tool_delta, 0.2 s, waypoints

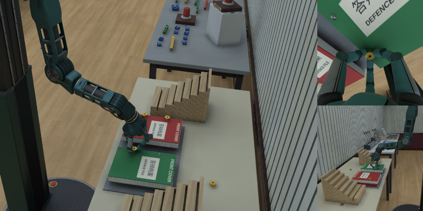R -40 1083 1242, -1 100 0, -98 -1 -20, 20, tips 0 -19 152, 15 9 151, -16 9 152. Base. Camera 1900, 3 57 82, 100 -6 0

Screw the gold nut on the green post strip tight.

R500499499501500544485t500506497i494496497m506495497 B500500500
